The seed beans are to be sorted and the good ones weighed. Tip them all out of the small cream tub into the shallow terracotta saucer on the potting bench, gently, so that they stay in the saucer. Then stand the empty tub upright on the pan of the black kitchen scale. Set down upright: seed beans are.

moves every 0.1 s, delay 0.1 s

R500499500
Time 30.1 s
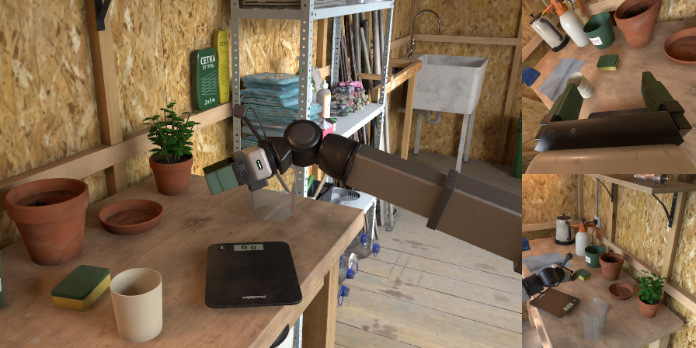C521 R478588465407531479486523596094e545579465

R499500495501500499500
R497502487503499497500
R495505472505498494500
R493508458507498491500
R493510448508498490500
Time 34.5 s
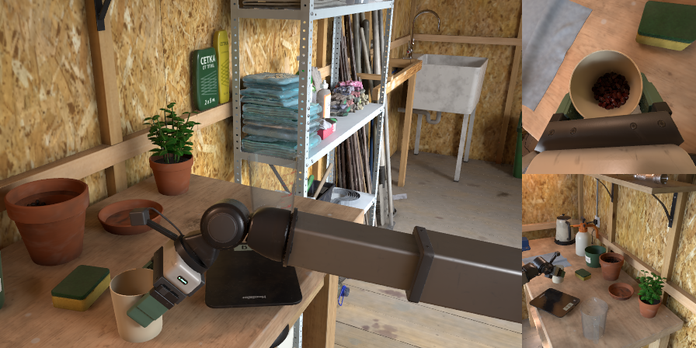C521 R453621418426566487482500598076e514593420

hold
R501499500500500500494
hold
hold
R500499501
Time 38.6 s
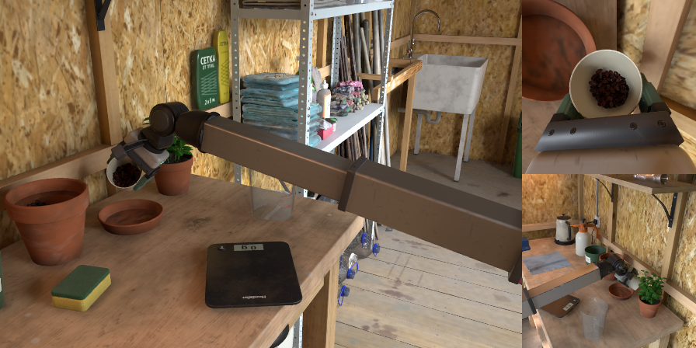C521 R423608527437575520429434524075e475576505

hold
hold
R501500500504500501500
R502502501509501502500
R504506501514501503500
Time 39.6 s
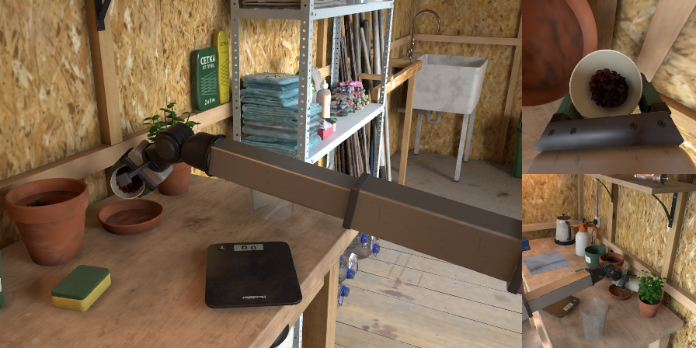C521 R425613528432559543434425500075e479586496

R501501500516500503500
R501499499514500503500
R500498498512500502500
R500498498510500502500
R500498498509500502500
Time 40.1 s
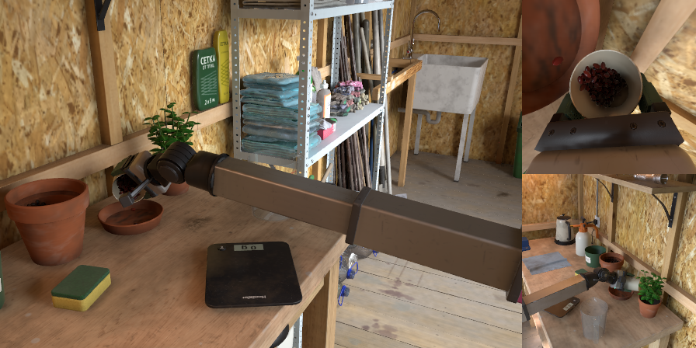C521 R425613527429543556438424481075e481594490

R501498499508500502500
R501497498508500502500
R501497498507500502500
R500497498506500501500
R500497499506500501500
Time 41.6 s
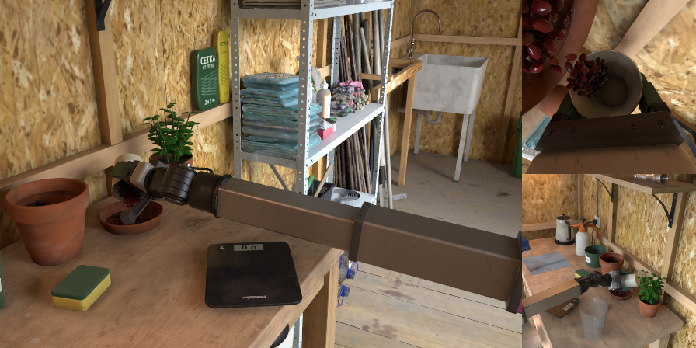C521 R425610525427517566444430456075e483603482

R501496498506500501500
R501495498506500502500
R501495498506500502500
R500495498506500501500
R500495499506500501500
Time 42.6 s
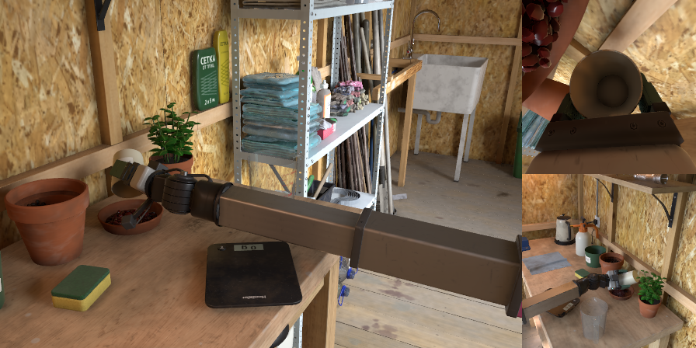C521 R426607523427504568446436445075e484606480

hold
hold
R500499501
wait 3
R500499501496501501500
R500499501492502502500
R501499500487503504500
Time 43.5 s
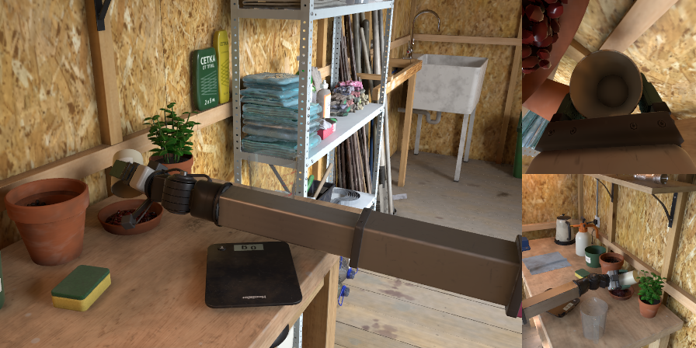C521 R426607523427505568446435447075e484606480

R502499500483504504500
R502499500481505505500
R502500500481505505500
R502500499481505505500
R503500499481505505500
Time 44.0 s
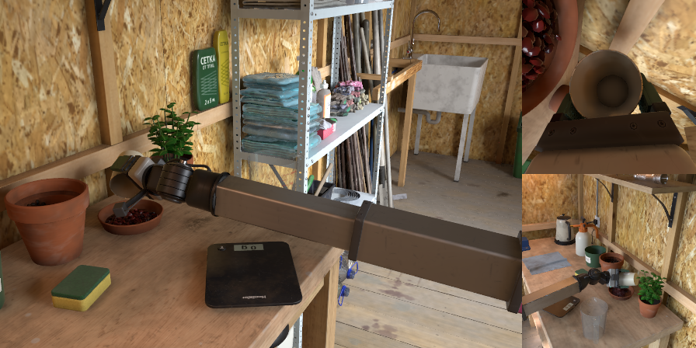C521 R426607523431519570449419472075e483600479

R503500498481505505500
R503501498481504505500
R503501498481504505500
R503502498482505504500
R502502497482505504500
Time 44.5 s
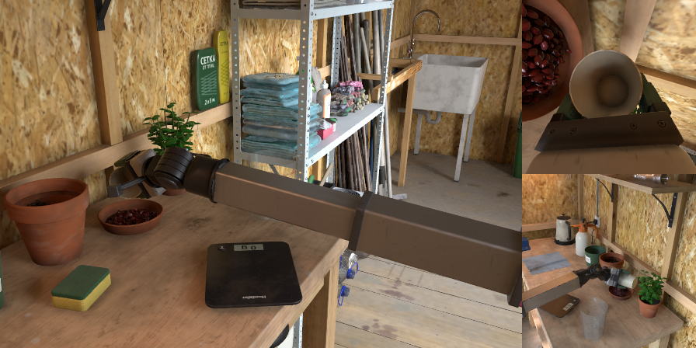C521 R428608522434537566455411505075e482593480

R502502496481504505500
R502502496481504505500
R502503496481505505500
R501504496481505505500
R501504495481505505500
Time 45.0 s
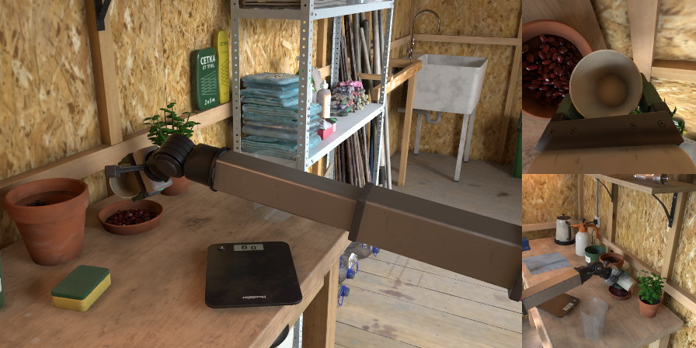C521 R429610520436552556464415538075e482588482

R500505495481504505500
R500505494481504505500
R499504493481505505500
R498503491482505505500
R498501490482504505500
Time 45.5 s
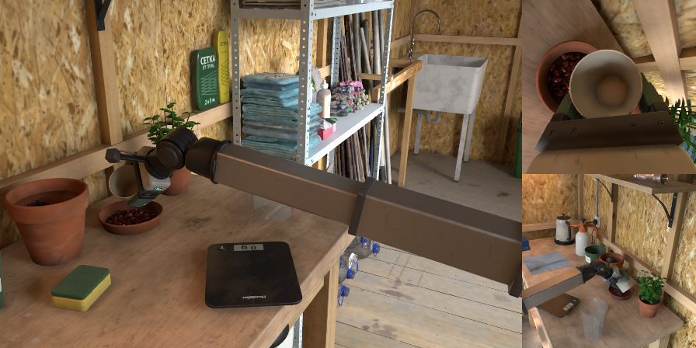C521 R429612517435563542476430567075e483585486

R498500489481504505500
R498498489481505505500
R498497489481505505500
R500493490483504504500
R502488490485503504500
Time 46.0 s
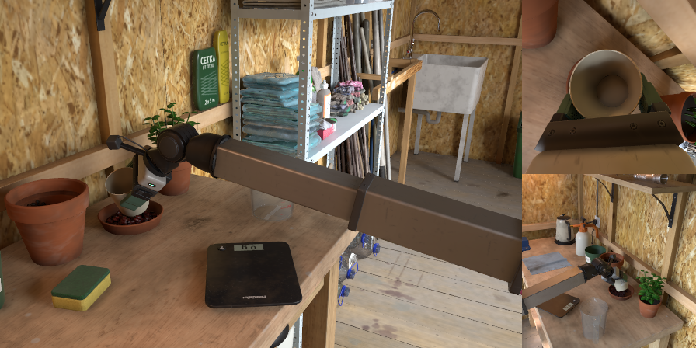C521 R428613511432569526488455588075e483583488

R509479487485503504500
R518472482485504504500
R530472475486504504500
R537477469487503504500
R542485466489502503500
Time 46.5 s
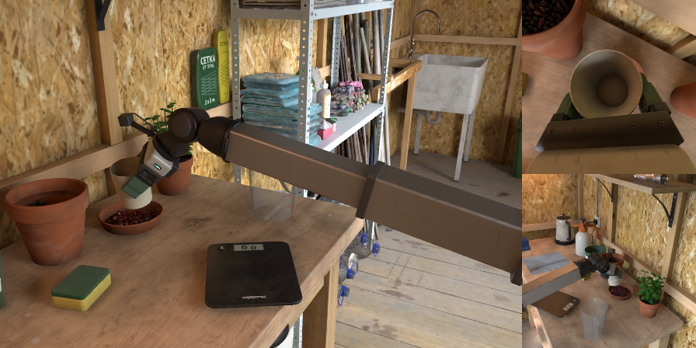C521 R434603503428569512496479598075e491574486

R544491465491502502500
R545496464493502502500
R545499464494501501500
R544503465496501501500
R544506465497501501500
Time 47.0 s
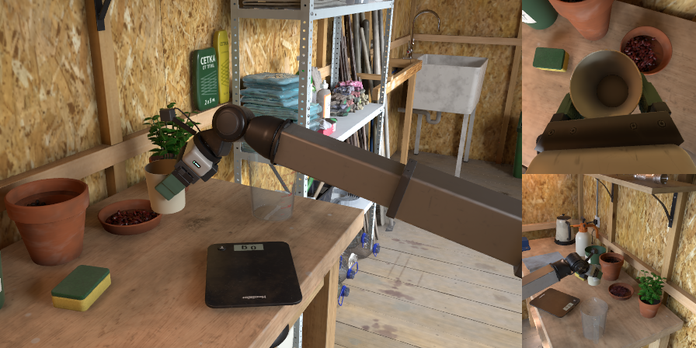C521 R457598485426567504500494600075e515572472

R544508465497500501500
R543510466497500500500
R543512466498500500500
R542514466
R541517467499500500500
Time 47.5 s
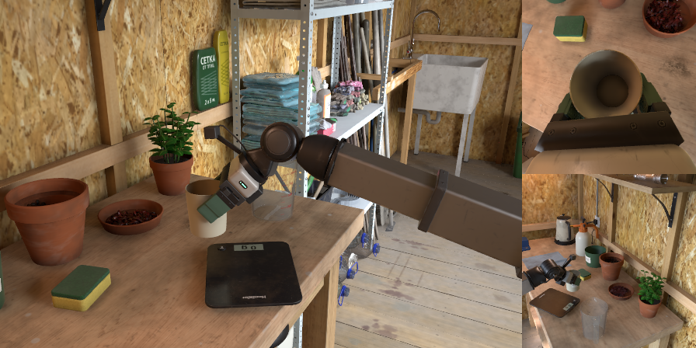C521 R479603467425566501501499600075e538577457

R538519470499500500500
R530518475
R522516482
R512514490
R506512495
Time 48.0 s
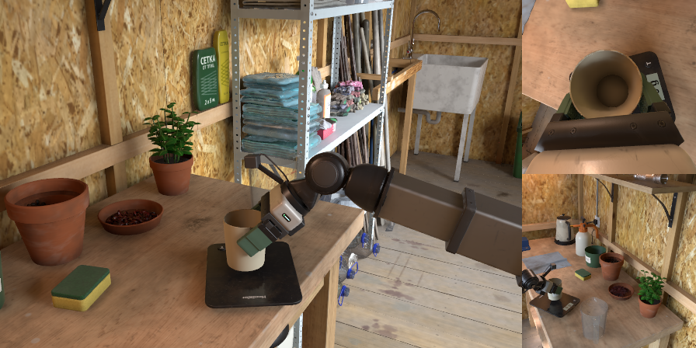C521 R497612453425566501501500600075e556586444

R502509498
R501507500
hold
hold
hold
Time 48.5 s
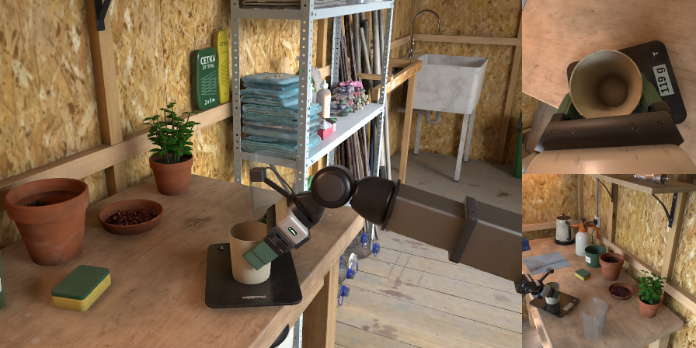C521 R498617451425566501501500600075e558590442

R499500501500500500519
hold
hold
R500499500
R502496500
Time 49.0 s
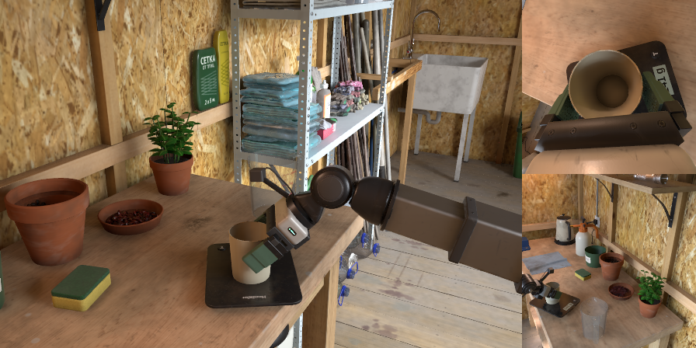C521 R498617451425566501501500600094e557590443

R506492500
R513484500
R520474500
R525466500
R527464500
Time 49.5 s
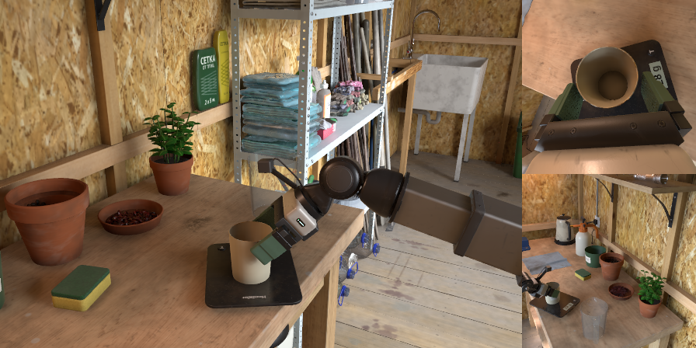C521 R503611451425566501501500600094e562585442

R528463500
R528463500
R524467500
R517476500
R510486500
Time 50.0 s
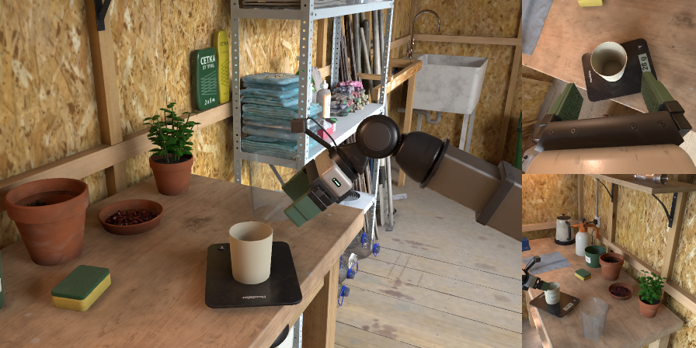C521 R517593451425566501501500600094e575570442

hold
R501498501
hold
hold
hold
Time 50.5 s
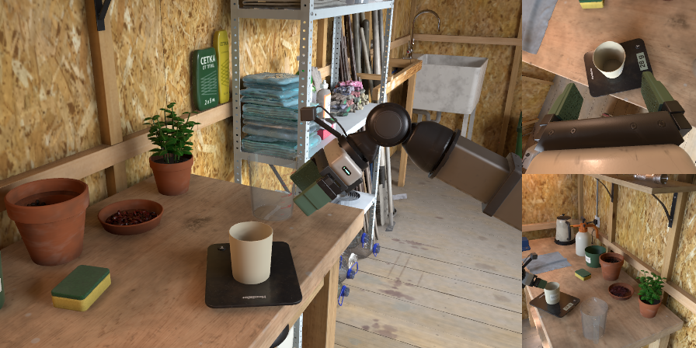C521 R520589451425566501501500600094e577567442

hold
hold
hold
hold
hold
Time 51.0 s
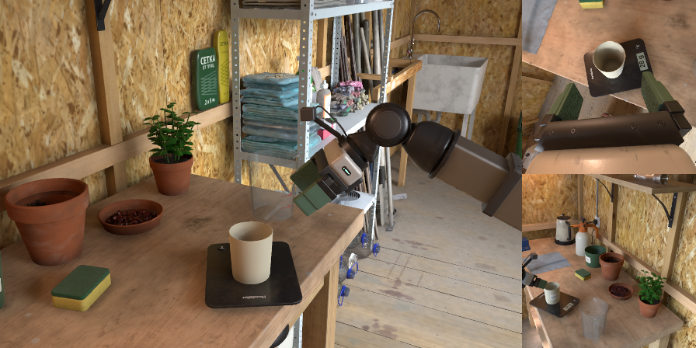C521 R520590451425566501501500600094e577567442

done
